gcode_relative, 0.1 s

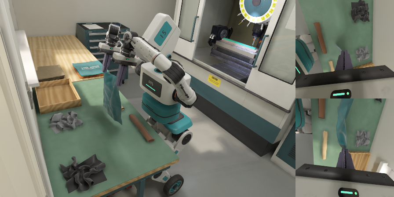R 367 -218 309, 26 -2 -97, 96 -9 26, 2. L 389 11 323, 26 -2 -97, 96 -10 26, 2. Base. Camera 878 895 837, -54 -67 -51, -81 58 8

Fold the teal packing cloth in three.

T1 G91 G1 X-8.7 Y-7.6 Z1.1 A-0.3 B1.3 C0.0 S1.4
T2 G91 G1 X-8.1 Y-5.1 Z1.7 A0.1 B1.4 C0.0 S2.3
